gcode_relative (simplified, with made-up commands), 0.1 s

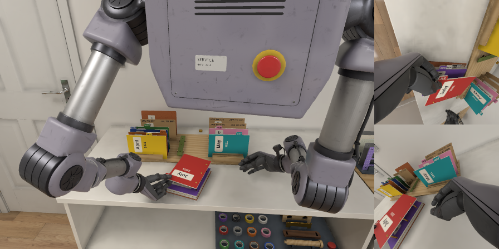R 352 -31 82, -19 86 -47, 98 13 -15, 4, tips 15 37 125, 21 57 125, 5 57 125, -12 57 122, -30 58 110. L 234 240 65, 74 -67 -2, -10 -15 98, 0, tips 15 -41 123, 21 -54 124, 5 -52 125, -12 -42 56, -28 -39 51. Base. Camera -479 -27 690, 86 23 -46, 25 -97 -2

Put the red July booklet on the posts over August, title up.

T2 G91 G1 X-0.3 Y-0.5 Z-0.8 A2.6 B-0.5 C-0.1 S0.1
